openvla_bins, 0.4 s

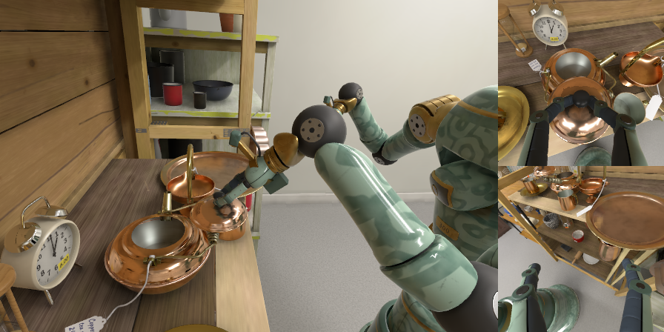R 187 -83 768, -63 73 -27, -64 -29 71, 83, tips 0 -50 96, 0 49 97. L -42 46 422, -75 52 41, 20 -41 89, 10, tips 0 11 96, 0 -10 96. Camera 369, 6 -90 -43

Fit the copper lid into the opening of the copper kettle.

128 128 128 128 128 128 255 128 128 128 128 128 128 64 130 130 129 125 126 0 128 128 128 128 128 128
